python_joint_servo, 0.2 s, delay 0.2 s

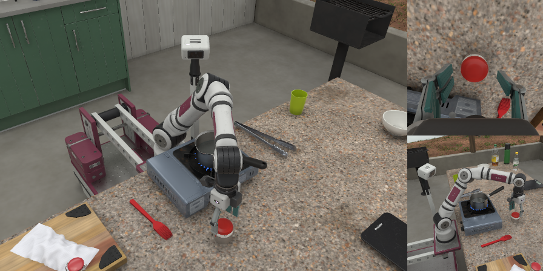R joints -16 33 -54 76 27 84 -50, 900 -152 846, 1 0 -100, 25 -97 0, 83. Torso joints 82. Camera 1395 -636 1719, -61 49 -62, 62 79 2
arm.servo_j([-0.288, 0.576, -0.940, 1.324, 0.467, 1.458, -0.869])
arm.gripper.move(0.083)
torso.move(0.082)

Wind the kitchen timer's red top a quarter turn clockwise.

arm.servo_j([-0.292, 0.588, -0.921, 1.392, 0.475, 1.382, -0.881])
arm.gripper.move(0.080)
